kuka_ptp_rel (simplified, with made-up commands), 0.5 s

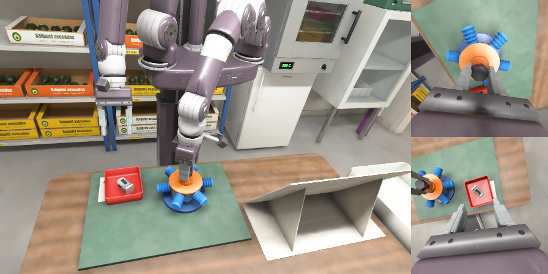R joints 58 -18 67 118 102 18 35, 253 -369 206, 40 -8 -91, -22 -98 -1, 60. L joints -49 62 11 63 1 43 -81, 397 -201 121, -1 0 -100, 77 -64 0, 36. Torso joints 852. Base. Camera 876 -432 656, -69 40 -60, 42 90 12

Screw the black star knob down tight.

R: PTP_REL {A1 -0.02, A2 -0.69, A3 1.96, A4 -1.35, A5 -0.26, A6 -0.03, A7 0.29}
L: PTP_REL {A1 0.02, A2 2.02, A3 -3.44, A4 2.22, A5 0.06, A6 -0.84, A7 -64.35}
L: GRIP(0.0)
SET_torso({t1 3.5})
